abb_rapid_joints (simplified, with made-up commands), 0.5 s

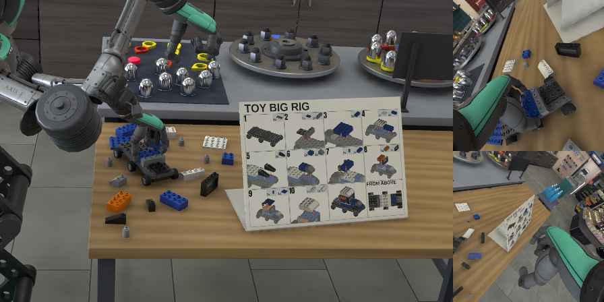R joints 79 39 -42 108 63 -101 35, 497 -132 417, 0 0 -100, 96 29 0, 36, tips 15 12 112, 15 82 114, 6 43 74, -10 40 66, -21 39 59. L joints 12 27 -35 117 -5 -90 65, 429 150 46, -1 -3 -100, -90 -44 2, 38, tips 16 -10 124, 15 -82 125, 7 -45 63, -10 -43 56, -22 -42 51. Torso joints 302. Base. Camera 344 -1588 969, 14 88 -46, 99 -12 8
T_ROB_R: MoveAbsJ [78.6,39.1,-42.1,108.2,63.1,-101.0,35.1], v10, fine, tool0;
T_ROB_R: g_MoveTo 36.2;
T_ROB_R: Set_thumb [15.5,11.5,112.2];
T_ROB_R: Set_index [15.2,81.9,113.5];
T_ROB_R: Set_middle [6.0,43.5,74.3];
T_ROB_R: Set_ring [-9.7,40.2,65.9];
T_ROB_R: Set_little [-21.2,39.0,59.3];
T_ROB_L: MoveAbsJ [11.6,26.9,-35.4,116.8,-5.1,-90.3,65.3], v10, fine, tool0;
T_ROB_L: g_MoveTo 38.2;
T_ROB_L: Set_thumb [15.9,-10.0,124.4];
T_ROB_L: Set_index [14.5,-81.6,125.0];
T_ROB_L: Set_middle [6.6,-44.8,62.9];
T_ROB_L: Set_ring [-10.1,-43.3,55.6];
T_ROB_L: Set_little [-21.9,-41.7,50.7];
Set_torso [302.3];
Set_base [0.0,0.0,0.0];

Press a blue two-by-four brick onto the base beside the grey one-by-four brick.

T_ROB_R: MoveAbsJ [78.8,39.0,-42.1,108.0,63.1,-101.1,35.0], v10, fine, tool0;
T_ROB_R: g_MoveTo 36.7;
T_ROB_R: Set_thumb [15.4,11.5,112.2];
T_ROB_R: Set_index [15.3,82.5,113.2];
T_ROB_R: Set_middle [6.1,43.5,74.4];
T_ROB_R: Set_ring [-9.8,40.6,65.7];
T_ROB_R: Set_little [-20.8,38.6,58.8];
T_ROB_L: MoveAbsJ [11.8,26.9,-35.2,117.0,-4.7,-91.2,64.7], v10, fine, tool0;
T_ROB_L: g_MoveTo 23.0;
T_ROB_L: Set_thumb [16.9,-42.0,118.4];
T_ROB_L: Set_index [17.5,-50.7,119.0];
T_ROB_L: Set_middle [6.6,-44.3,63.2];
T_ROB_L: Set_ring [-10.2,-43.6,55.4];
T_ROB_L: Set_little [-21.5,-41.7,50.7];
Set_base [0.1,0.1,0.0];
